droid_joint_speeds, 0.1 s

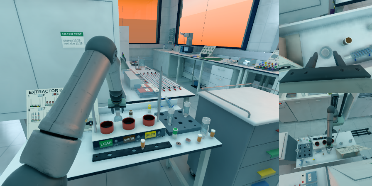R joints 36 43 17 95 -12 17 -8, 652 -233 99, 46 -6 -89, -13 -99 0, 53. Torso joints 465. Base. Camera -201 -156 569, 90 -25 -36, -26 -97 1

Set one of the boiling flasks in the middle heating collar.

[-0.05, 0.14, -0.04, -0.10, -0.02, -0.05, 0.01, 0.52, 0.000, 0.000, 0.000, 0.00]
